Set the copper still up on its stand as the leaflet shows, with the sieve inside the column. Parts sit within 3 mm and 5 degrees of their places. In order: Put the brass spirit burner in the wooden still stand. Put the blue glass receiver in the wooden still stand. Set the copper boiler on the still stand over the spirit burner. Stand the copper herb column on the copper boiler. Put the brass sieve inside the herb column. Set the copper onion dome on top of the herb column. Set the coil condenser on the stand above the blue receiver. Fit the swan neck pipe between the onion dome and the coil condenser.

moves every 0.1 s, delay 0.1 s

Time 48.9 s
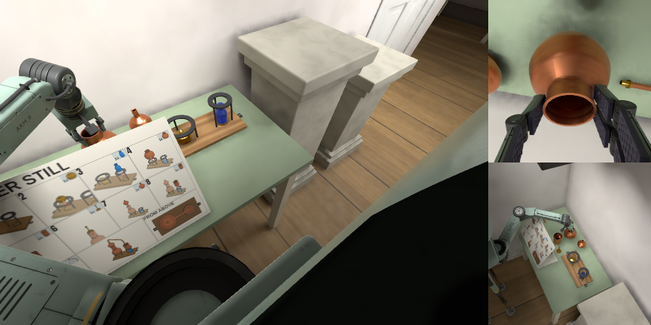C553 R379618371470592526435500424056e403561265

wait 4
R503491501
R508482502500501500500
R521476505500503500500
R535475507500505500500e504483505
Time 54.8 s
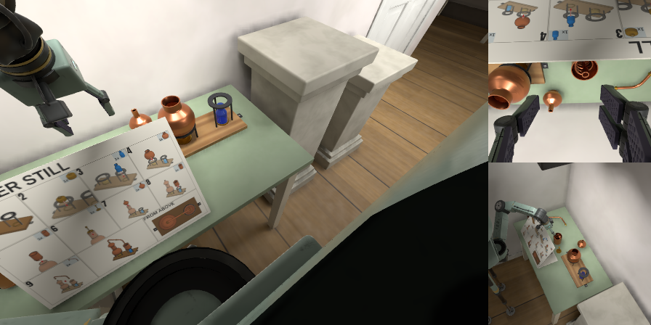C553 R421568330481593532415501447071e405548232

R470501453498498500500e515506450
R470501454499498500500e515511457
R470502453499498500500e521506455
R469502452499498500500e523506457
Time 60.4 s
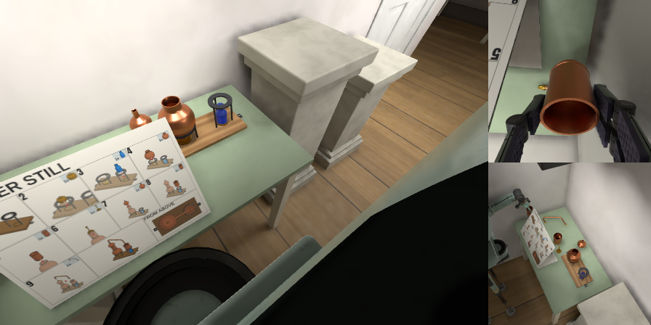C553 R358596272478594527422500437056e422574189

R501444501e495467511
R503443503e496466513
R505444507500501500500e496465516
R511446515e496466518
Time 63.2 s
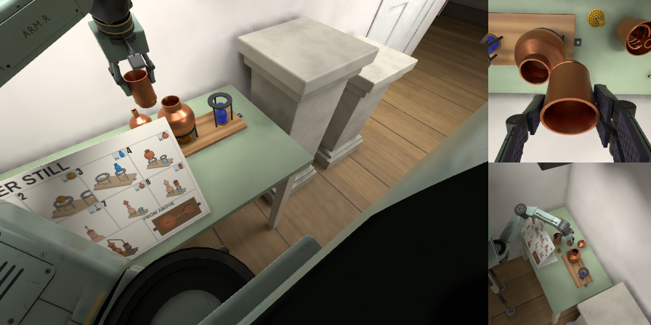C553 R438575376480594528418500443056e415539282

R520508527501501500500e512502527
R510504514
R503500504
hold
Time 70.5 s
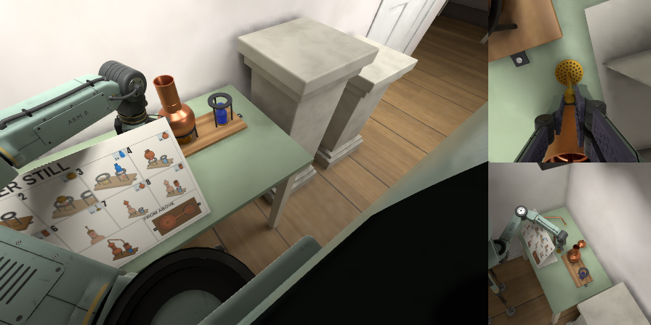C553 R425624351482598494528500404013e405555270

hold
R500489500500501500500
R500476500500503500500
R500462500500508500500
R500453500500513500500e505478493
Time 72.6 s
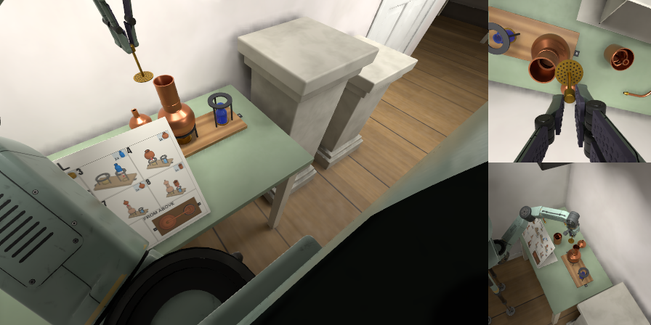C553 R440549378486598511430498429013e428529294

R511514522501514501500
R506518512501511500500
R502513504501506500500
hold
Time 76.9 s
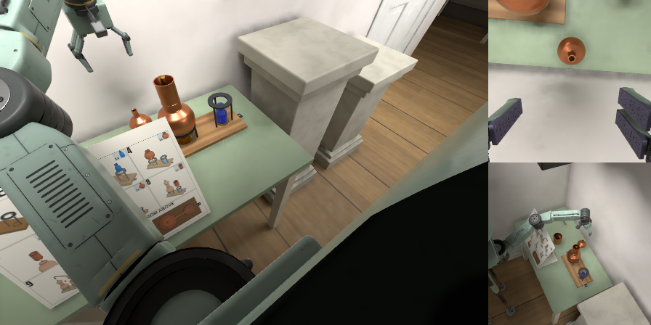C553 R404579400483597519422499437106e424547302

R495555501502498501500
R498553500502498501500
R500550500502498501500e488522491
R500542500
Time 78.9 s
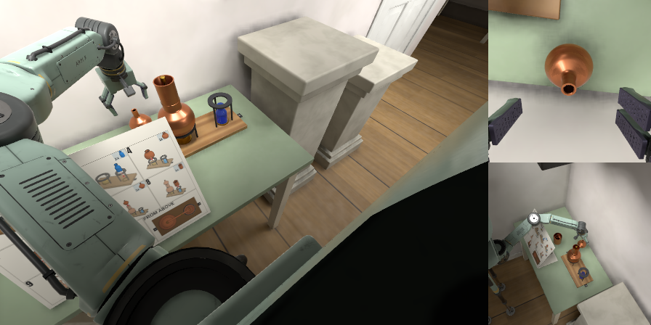C553 R402613401481596522425500434106e420547298

R500512500
R500525500
R500537500e497513502
R500539501
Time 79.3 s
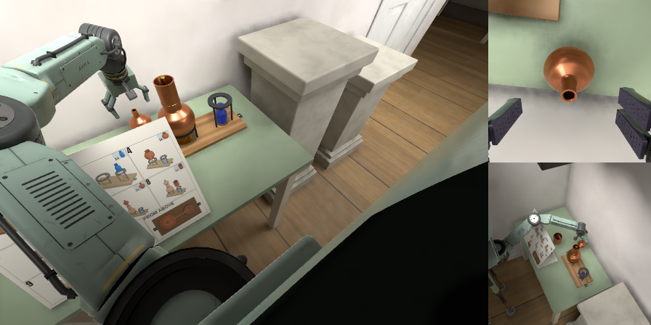C553 R402620401481596522425500434106e419551298

R501536501
R500531500
R500522500
R500516500
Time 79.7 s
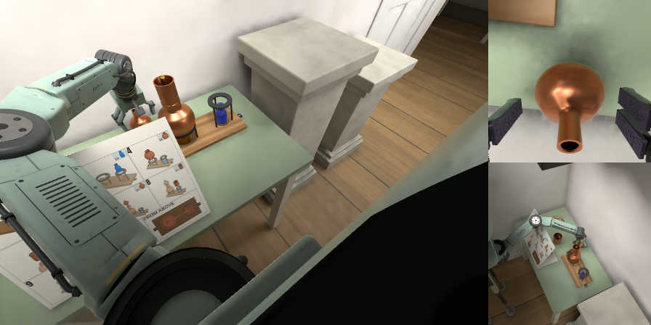C553 R402634401481596521425500434106e418558299

R500508500
hold
hold
hold
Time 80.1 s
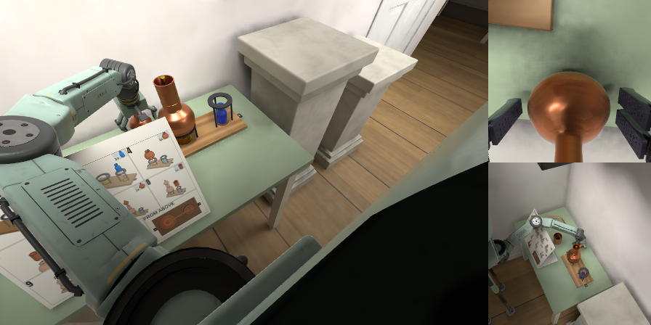C553 R402637401481596522425500434106e418559300

hold
R500500500500500500460
R500500500500500500460
R500500500500500500460
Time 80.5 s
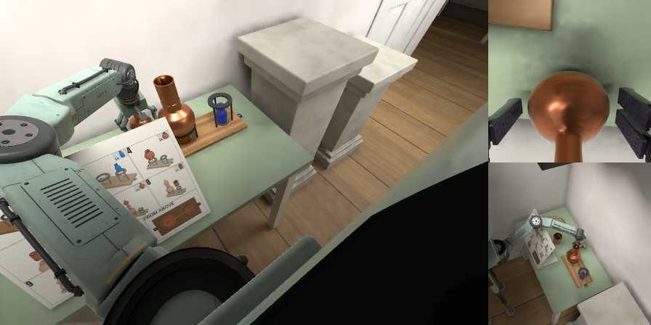C553 R402637401481596522425500434101e418559300

R500500500500500500460
R500500500500500500460
R500500500500500500460
R500500500500500500490
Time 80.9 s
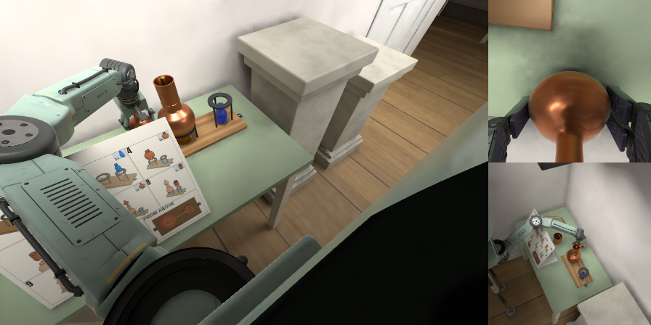C553 R402637401481596522425500434082e418559300

R500500500500500500490
R500500500500500500490
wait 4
R500489500
R500476500e502485497
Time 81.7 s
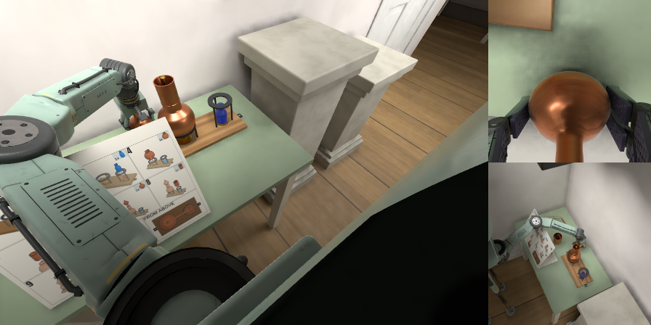C553 R403636401481596522425500434082e418559299

R500461500500502500500e503478496
R501452499500503500500e503476495
R502447499500503500500e504476494
R505448498500503500500e505477495
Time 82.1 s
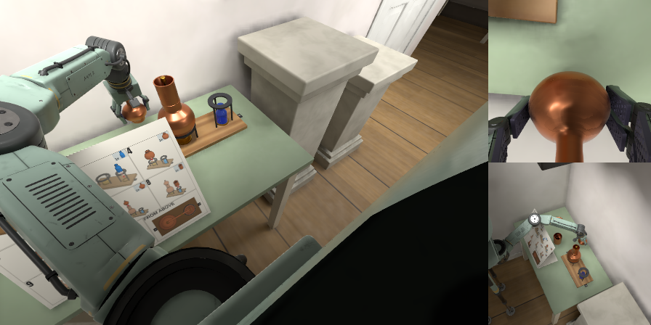C553 R403618401481596523423500436082e419549297

R509446498500503500500e504481494
R512448496500503500500e499493495
R515449495500503500500e499494496
R518453493500503500500e499496498
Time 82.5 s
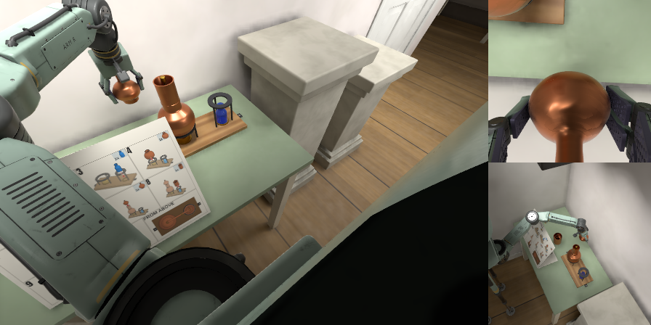C553 R408595399482595524420500440082e420543294

R525455492500503500500e499499498
R529458490499503500500e501496497
R534462488499503500500e501495498
R538466486500503500500e501492497
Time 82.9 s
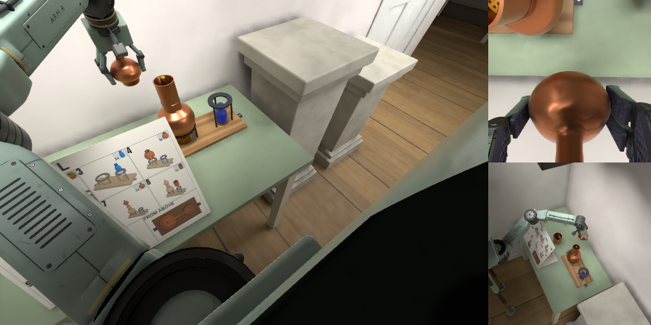C553 R419577395483596524417500444082e420542293

R541470485500503500500e503488495
R543474484499504500500e505485495
R544480485499504499500e505487496
R539489486500504499500e503491497
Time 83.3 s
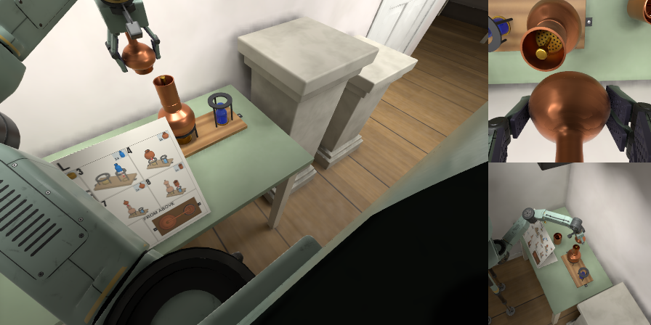C553 R437566388484595525415500448082e421536291

R529502490500503499500
R516512495500502500500
R507512498
hold
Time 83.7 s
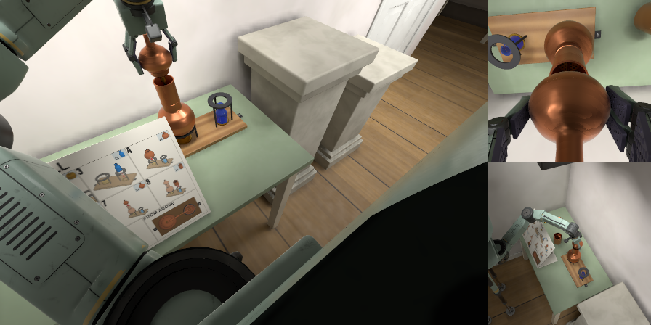C553 R445568385485595526413500451082e420536290

hold
hold
R500506501499500499500
R500512501
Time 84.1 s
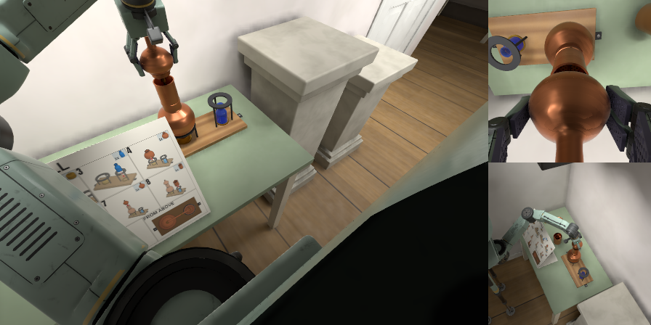C553 R445569385486596526413500451082e420537290

R500512501
R500509500500501500500
R500507500
R500508500
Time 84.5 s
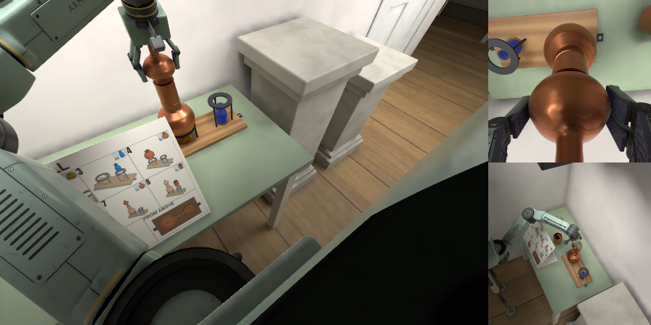C553 R445573386486596525413500451082e419539290

R500508500
R500507499
R500504500
R500501500
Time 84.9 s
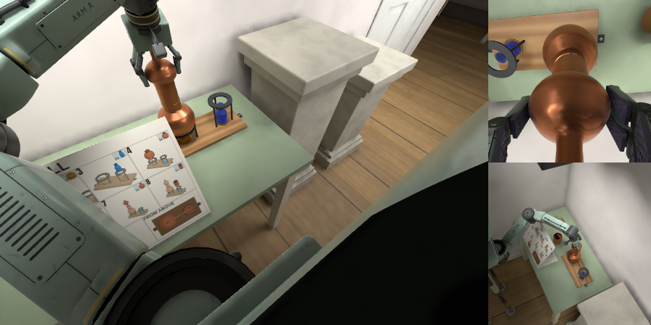C553 R445576386486596525413500451082e418541290

hold
hold
R500501500500500499521
Re500497499
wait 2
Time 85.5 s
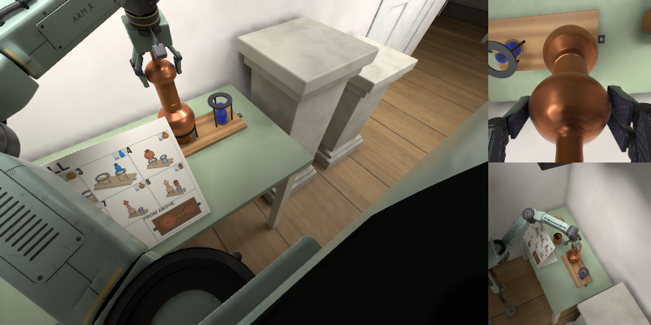C553 R445577386487596525413501451091e418540290

hold
hold
hold
hold
R505499490
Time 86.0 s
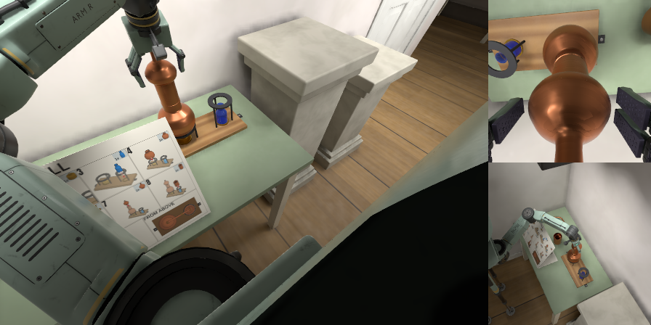C553 R445577386487596525413501451103e418540290

R511497479
R515493472500498501500
R514489470500496500497e497489482
R503482471499492500500e499485480
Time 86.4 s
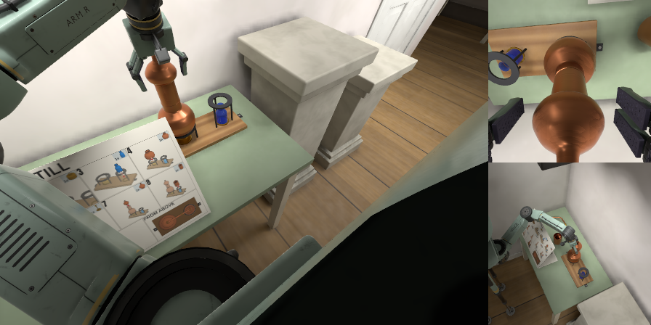C553 R450575377485596525413500450103e416538283

R489477470499486500500e499484477
R473480470499483499500e495488472
R460488470499482499500e492493468
R451495471499482500500e491498466
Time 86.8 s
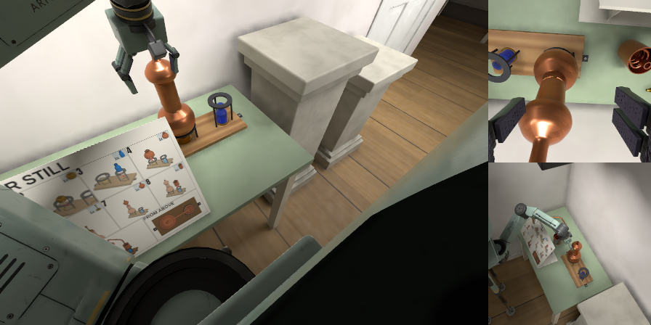C553 R443567364482596522425501434100e414533272

R449500472499483500500e491502468
R449506474499483500500e492504470
R450512476500482500500e492506473
R455522479500481500500e493509477
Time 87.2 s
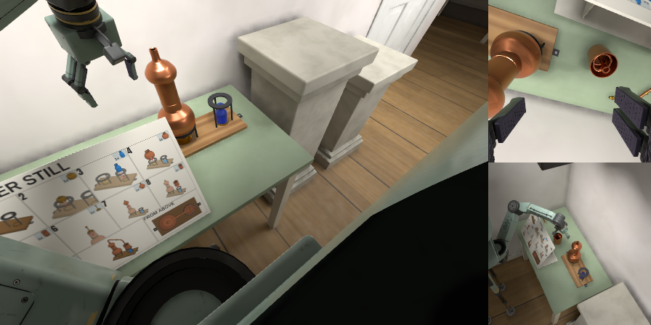C553 R422568353477596516444500417100e410535259

R462531482500481500500
R470541485499480501500
R477546489499481501500
R484551493500482500500e493516497
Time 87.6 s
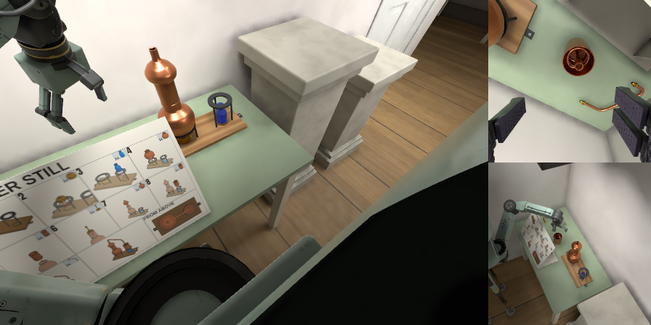C553 R407582346473596509469500405100e407541253

R490552495500483500500e494516500
R495544497500486500500e495514503
R499533498500491500500
R500517499500495500500
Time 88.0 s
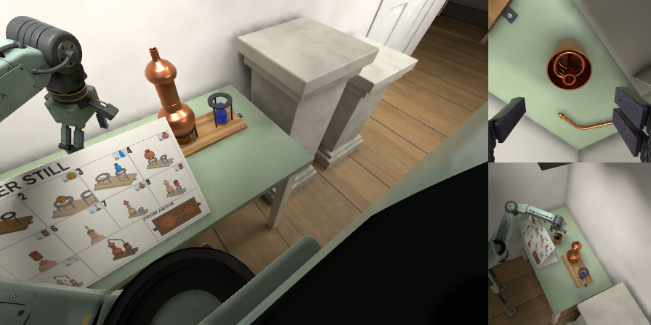C553 R403602344472596502491500400100e405547254

R500506500
hold
hold
R500509500
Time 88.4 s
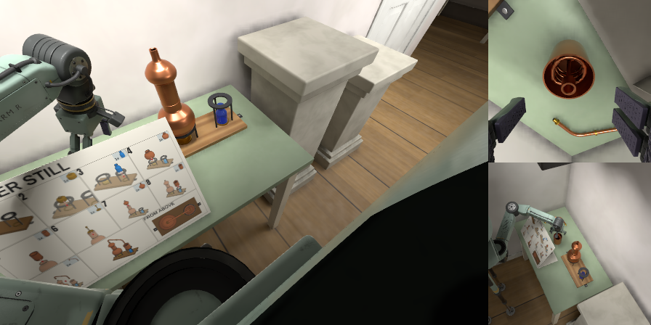C553 R403605344472596501494500400100e404548254

R500520500
R501529501500501500500
R501532501e497513501
R500528500e498510501
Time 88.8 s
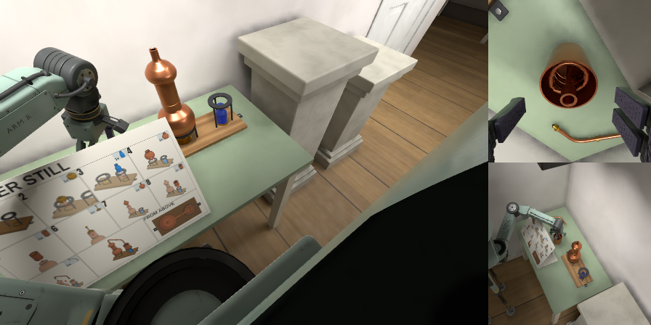C553 R403614344472596502493500400100e403553255

R500523500
R500517500
R500513500
R500507500
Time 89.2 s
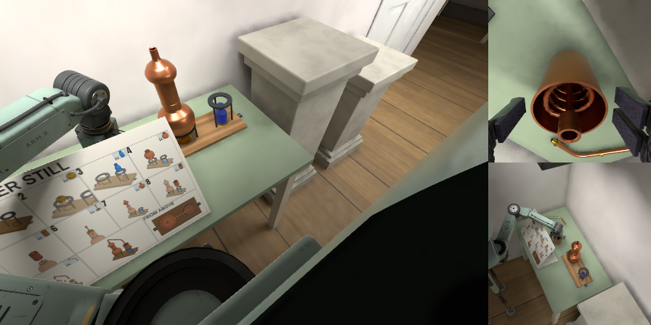C553 R403623344472596502493500400100e402557255

hold
hold
hold
R500499500500500500460
R500499500500500500460
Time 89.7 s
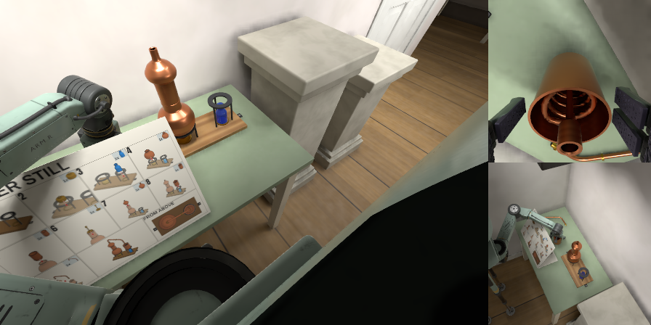C553 R403624344472596502493500400100e402557255

R500500500500500500460
R500500499500500500460
R500500500500500500460
R500500500500500500460
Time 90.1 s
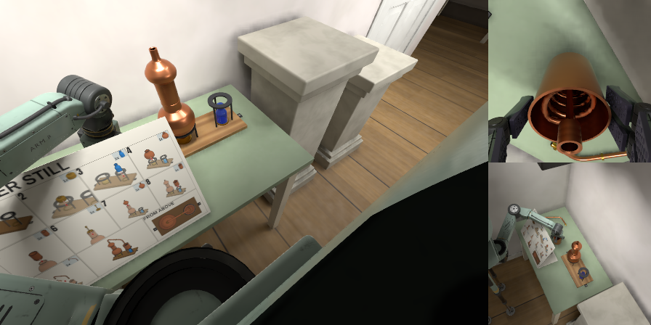C553 R403624344472596502493500400075e402557255

R500500500500500500490
R500500500500500500490
R500500500500500500490
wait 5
R500488500500501500500
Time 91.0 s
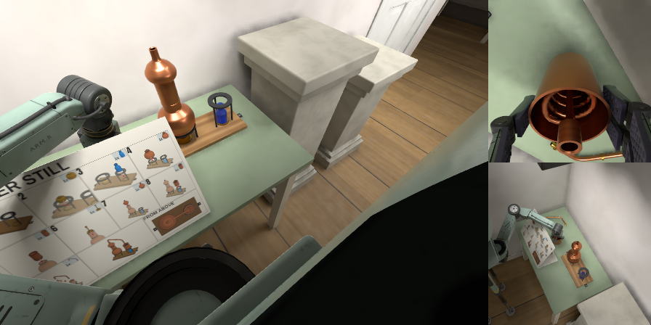C553 R403624344472596502493500400075e402557255

R500475502500502500500
R499462510500506500500e504482503
R499456521500510500500e506480513
R498460534500511500500e507484526
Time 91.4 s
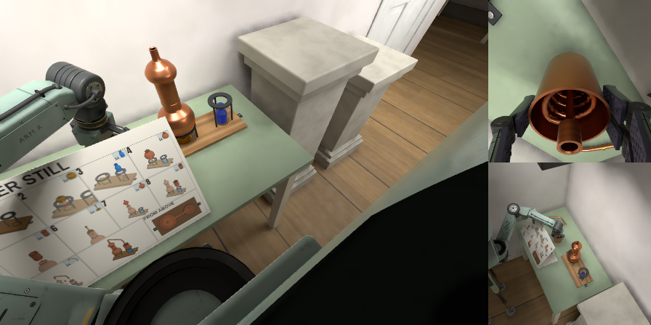C553 R403613347473596504487500401075e404551257

R498469544500511500500e508491536
R498477552501512501500e510495543
R498483554501511501500e512499545
R498487555501511501500e515500547
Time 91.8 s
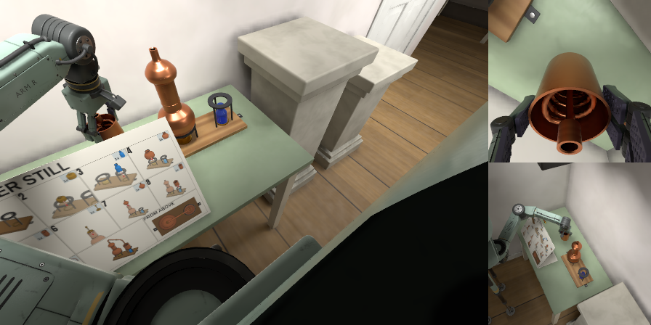C553 R402600366474596508471500404075e408549274

R498489556501510500500e518502548
R498491555501510501500e522503549
R498491556501510501500e527505550
R502491556501511501500e532506550
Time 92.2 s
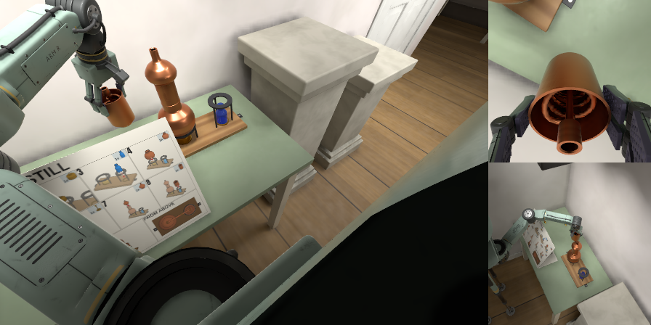C553 R401596389476596511457500410075e418550295

R507491555501512501500e539504552
R517489552501513501500e544503549
R527488547501514501500e547501542
R539487537501515501500e538498529
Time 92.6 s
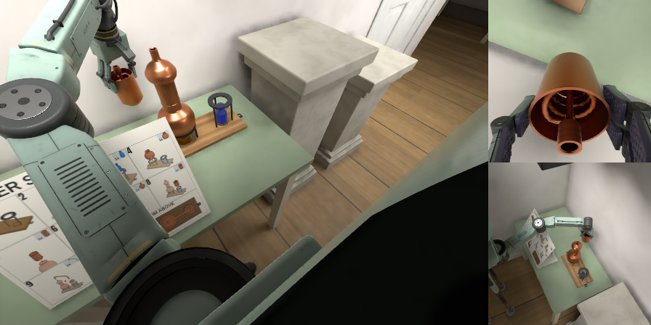C553 R407592411479597515442500419075e437552316

R546488524501514502500e521495514
R551488513501514501500e506493502
R554489503501513500500e495492494
R554490495500511500500e492491491
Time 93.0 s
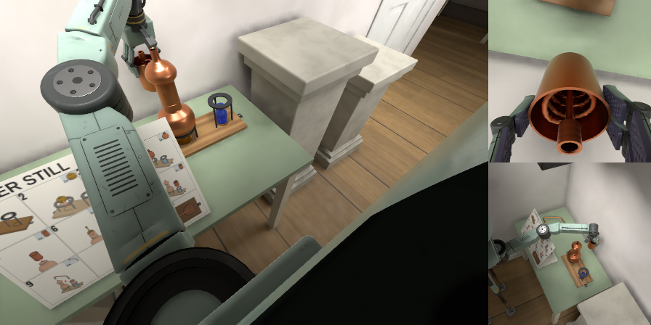C553 R426588420481596521426500433075e441549319

R553491491500510499500e493492492
R554492489500510499500e495493494
R554493488500509499500e498493496
R556495488499510499500e501495498
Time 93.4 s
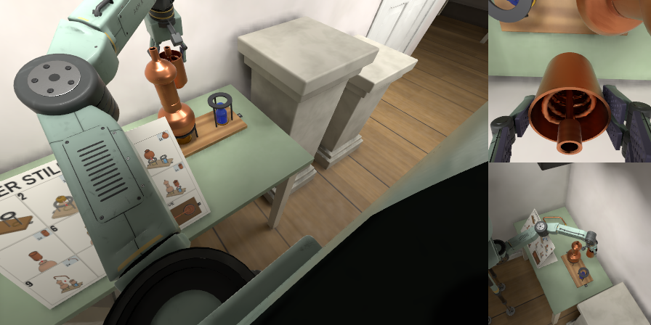C553 R449584416484596524417500444075e438546315

R554497488499510499500e503497501
R554501489500511500500e504498502
R550506490500512500500e504500503
R538513492500511499500e502505505
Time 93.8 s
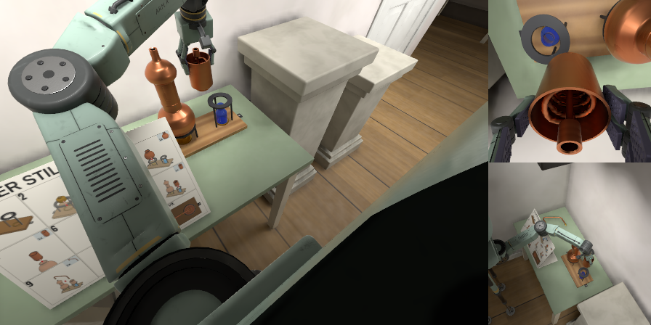C553 R471584411488596526409500458075e440545316

R524518494499508499500e499508503
R509513497
hold
R500499500
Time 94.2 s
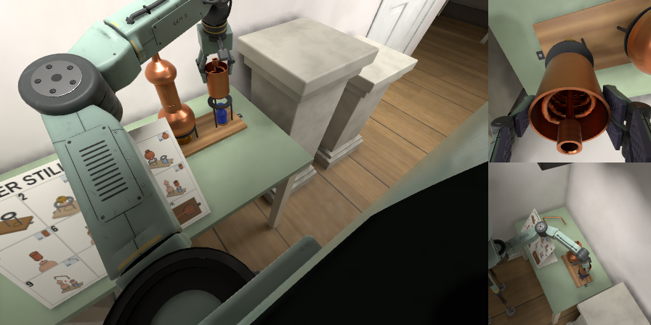C553 R480590409491596526406500467075e440547317

hold
R500500500
R499505500
R499510500501501501500
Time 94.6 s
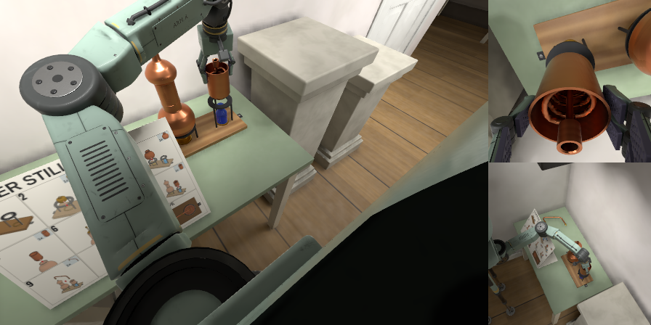C553 R480591409491596526406501466075e439548317

R499512500
R500510500
R501507500
R501507500
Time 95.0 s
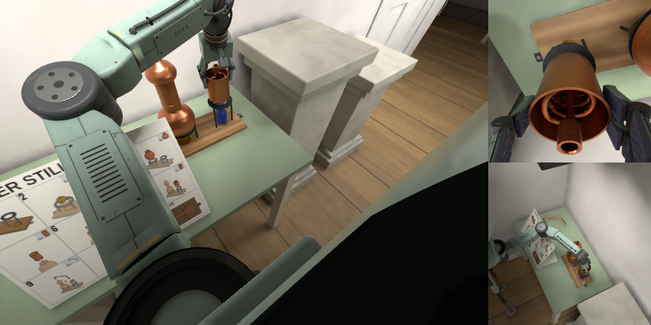C553 R480595409491596527406500467075e438550317

R500507500
R500506500
R500503500
hold
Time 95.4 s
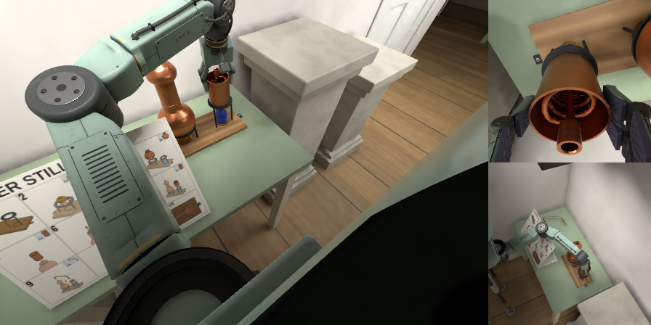C553 R480598409491596527406500467075e438552317

hold
R500500500500500500521
hold
hold
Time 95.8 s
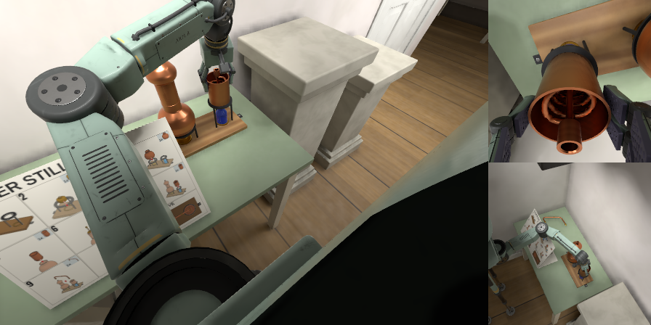C553 R480598409491596527406500467079e438552317

hold
hold
hold
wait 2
R504499489
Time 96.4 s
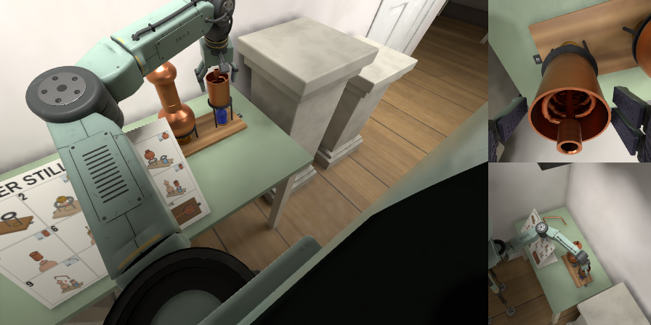C553 R480598409491596527406500467096e438552317

R508498478e490493489
R509494472e488490486
R508490474e491490488
R506478480e496486491
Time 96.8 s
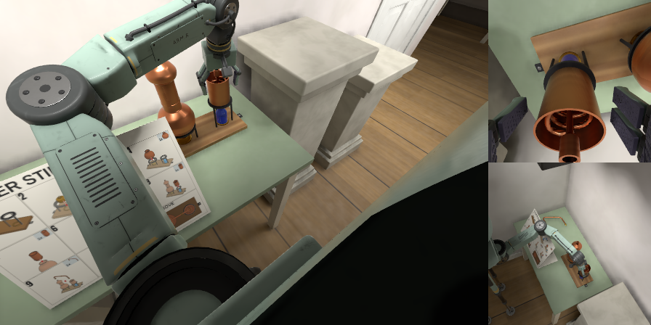C553 R483596401491596527406500467096e433548313

R503464485
R497453486499501499500
R491451483
R483455478498501500500e493479481
